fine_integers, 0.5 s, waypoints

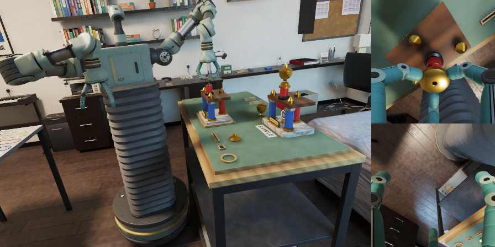R 354 -147 233, 0 0 -100, 0 100 0, 142, tips 0 -82 147, 71 41 147, -71 41 147. L 300 388 242, 0 0 -100, 94 -35 0, 41, tips 0 31 133, 24 -13 132, -24 -13 132. Base. Camera 1349 -89 463, -89 27 -37, 33 94 -10
35443,-14693,23331,-32,-31388,-12,14210,0,-8183,14668,7071,4081,14674,-7070,4080,14674,29953,38818,24223,-25822,-17864,-22,4084,0,3083,13320,2354,-1312,13207,-2412,-1317,13242,0,0,0

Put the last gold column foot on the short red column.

35448,-14688,23330,-31,-31382,-19,14210,0,-8180,14669,7068,4079,14675,-7068,4079,14675,29706,38756,23419,-25825,-17859,-24,2583,0,2606,13133,1838,-1013,12982,-1869,-940,13008,19,-6,0
